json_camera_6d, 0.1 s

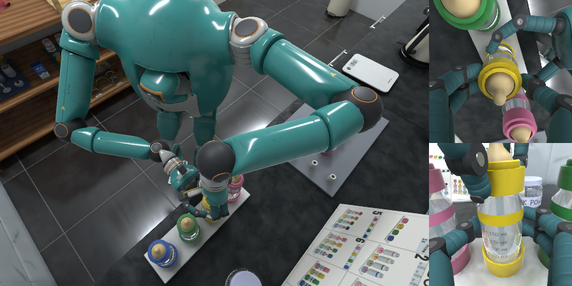R -12 179 656, 71 65 -27, -70 60 -38, 47, tips 0 -31 145, 12 32 147, -12 33 146. L -6 154 605, -4 52 85, -36 -80 47, 45, tips 0 32 145, 12 -31 147, -12 -30 147. Base. Camera 1536, 3 -51 -86
{"right": {"position": [-0.012, 0.179, 0.656], "rotation": [0.088, -0.461, -0.883, -0.701, 0.602, -0.384], "gripper": 0.047, "thumb": [0.000, -0.031, 0.145], "index": [0.012, 0.032, 0.147], "middle": [-0.012, 0.033, 0.146]}, "left": {"position": [-0.006, 0.154, 0.605], "rotation": [-0.933, 0.287, -0.215, -0.357, -0.804, 0.475], "gripper": 0.045, "thumb": [0.000, 0.032, 0.145], "index": [0.012, -0.031, 0.147], "middle": [-0.012, -0.030, 0.147]}, "base": [0.000, 0.000, 0.000]}

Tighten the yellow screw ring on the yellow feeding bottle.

{"right": {"position": [-0.011, 0.179, 0.656], "rotation": [0.090, -0.462, -0.882, -0.699, 0.602, -0.387], "gripper": 0.032, "thumb": [0.000, 0.001, 0.132], "index": [0.012, 0.004, 0.139], "middle": [-0.012, 0.005, 0.138]}, "left": {"position": [-0.006, 0.154, 0.606], "rotation": [-0.989, -0.141, 0.039, 0.141, -0.845, 0.516], "gripper": 0.029, "thumb": [0.000, 0.021, 0.142], "index": [0.012, -0.021, 0.145], "middle": [-0.012, -0.021, 0.145]}, "base": [0.000, 0.000, 0.000]}
